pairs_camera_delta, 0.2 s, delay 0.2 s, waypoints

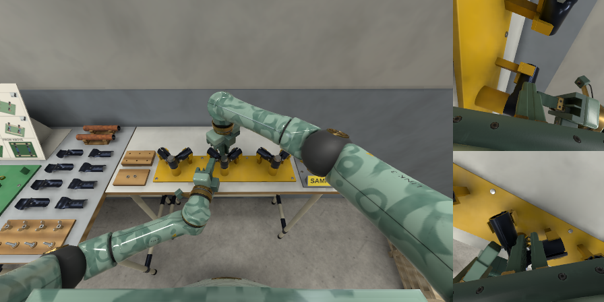R -9 4 651, 1 64 77, 76 -51 41, 9. L -53 40 627, 18 -70 69, -10 -71 -69, 0. Base. Head 0 50. Camera 586, 0 -64 -77

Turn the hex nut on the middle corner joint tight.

R: position x=-4 y=+2 z=-2 rotation rx=-0.6 ry=-0.4 rz=+1.0 grip=-9 | L: position x=+2 y=+9 z=+10 rotation rx=+0.3 ry=+0.1 rz=+0.2 | base forward=+0 left=+0 turn_left=+0.0
